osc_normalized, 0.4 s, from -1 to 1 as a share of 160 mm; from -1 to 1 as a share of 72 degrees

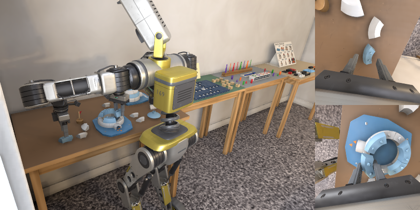R 288 56 86, -1 0 -100, 93 37 -1, 32. L 338 360 56, 0 0 -100, -98 18 0, 54. Base. Camera -666 698 701, 64 -63 -44, -69 -73 5

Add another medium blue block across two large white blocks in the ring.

[0.000, 0.000, 0.000, 0.000, 0.000, 0.000, 0.52, 0.000, 0.002, -0.015, 0.000, 0.000, 0.000, 0.03, 0.000, 0.000, 0.000]
